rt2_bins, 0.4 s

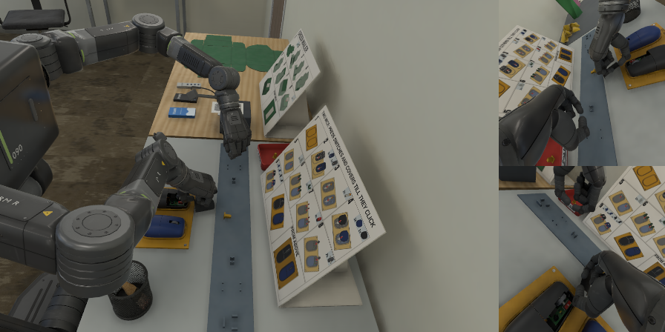R 443 45 823, -9 8 -99, 95 31 -6, 7, tips 18 31 107, 18 62 109, 6 43 67, -10 41 59, -21 40 54. L 526 187 877, 0 0 -100, -38 93 0, 0, tips 18 -36 106, 19 -58 108, 6 -44 74, -10 -40 66, -21 -40 59. Base. Camera 525 -576 1493, 6 76 -65, 100 -2 7

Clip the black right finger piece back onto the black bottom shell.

0 121 130 143 134 132 98 255 128 128 128 128 128 128 128 129 128 128 129 127 128 129 127 128 128 128 128 128 128 255 128 128 128 128 128 128 128 128 128 128 128 128 128 128 128 128 128 128
